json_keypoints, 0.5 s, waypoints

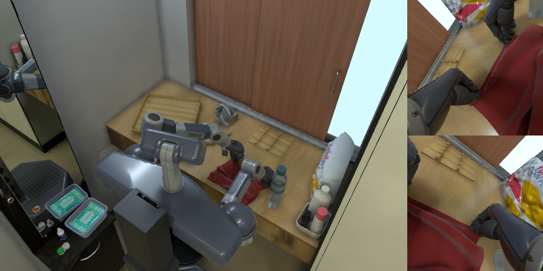R 558 -74 812, -3 1 -100, 95 -31 -3, 0, tips 14 54 122, 21 50 125, 4 49 125, -12 47 122, -27 49 109. L 597 107 813, -2 2 -100, -74 67 3, 0, tips 14 -42 125, 20 -51 126, 3 -45 125, -12 -47 121, -28 -49 109. Base. Camera -453 -498 2235, 55 43 -72, 60 -80 -1
{"right": {"points": [561.5, -75.6, 931.5, 548.4, -70.7, 811.9, 567.4, -77.0, 811.2], "thumb": [14.0, 53.9, 122.2], "index": [21.2, 50.0, 125.1], "middle": [4.4, 48.8, 125.0], "ring": [-12.5, 47.3, 122.0], "little": [-27.2, 49.3, 109.4]}, "left": {"points": [599.8, 104.5, 932.5, 590.0, 113.7, 812.8, 604.8, 100.2, 812.3], "thumb": [14.0, -42.2, 125.4], "index": [20.4, -51.4, 125.9], "middle": [2.8, -44.8, 124.6], "ring": [-12.1, -47.2, 121.1], "little": [-27.6, -49.0, 109.4]}, "base": [0.0, 0.0, 0.000]}

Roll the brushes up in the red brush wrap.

{"right": {"points": [561.5, -76.7, 929.5, 547.8, -72.3, 810.0, 566.7, -78.5, 809.2], "thumb": [18.1, 76.3, 110.6], "index": [19.2, 35.0, 118.1], "middle": [5.1, 40.3, 120.8], "ring": [-12.5, 47.2, 122.0], "little": [-28.0, 50.0, 109.4]}, "left": {"points": [600.2, 104.9, 931.3, 590.4, 114.3, 811.7, 605.2, 100.9, 811.1], "thumb": [18.7, -74.6, 110.1], "index": [19.3, -31.8, 117.3], "middle": [4.7, -38.6, 121.1], "ring": [-12.1, -47.3, 121.2], "little": [-27.0, -49.2, 109.3]}}
